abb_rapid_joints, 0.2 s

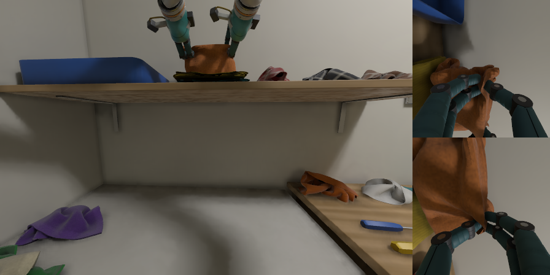R joints 100 42 -54 79 29 -63 64, 724 -82 1333, 98 9 -17, 17 -8 98, 0, tips 0 -6 142, 12 12 144, -12 8 148. L joints 102 42 -58 80 -149 63 65, 720 62 1327, 98 -10 -18, 18 3 98, 1, tips 0 11 145, 12 -8 144, -12 -6 147. Torso joints 483. Base. Head 0 9. Camera 201 0 1099, 99 0 -15, 0 -100 0
T_ROB_R: MoveAbsJ [99.9,42.4,-53.8,79.4,29.3,-63.2,64.3], vmax, fine, tool0;
T_ROB_R: g_MoveTo 0.0;
T_ROB_R: Set_thumb [0.0,-6.0,142.5];
T_ROB_R: Set_index [11.5,11.5,143.8];
T_ROB_R: Set_middle [-11.5,8.5,148.1];
T_ROB_L: MoveAbsJ [102.1,41.9,-57.8,79.5,-149.4,62.6,64.7], vmax, fine, tool0;
T_ROB_L: g_MoveTo 1.0;
T_ROB_L: Set_thumb [0.0,11.0,145.2];
T_ROB_L: Set_index [11.5,-8.3,143.6];
T_ROB_L: Set_middle [-11.5,-5.9,146.8];
Set_torso [483.3];
Set_base [0.0,0.0,0.0];
Set_head [0.0,8.6];

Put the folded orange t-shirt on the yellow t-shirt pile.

T_ROB_R: MoveAbsJ [98.2,43.7,-53.5,84.0,28.5,-65.4,66.1], vmax, fine, tool0;
T_ROB_R: Set_thumb [0.0,19.5,124.8];
T_ROB_R: Set_index [11.5,-4.9,135.5];
T_ROB_R: Set_middle [-11.5,-21.4,130.3];
T_ROB_L: MoveAbsJ [100.8,42.8,-57.7,83.7,-150.0,65.1,66.5], vmax, fine, tool0;
T_ROB_L: g_MoveTo 0.0;
T_ROB_L: Set_thumb [0.0,-21.4,124.2];
T_ROB_L: Set_index [11.5,9.6,134.7];
T_ROB_L: Set_middle [-11.5,21.3,131.0];
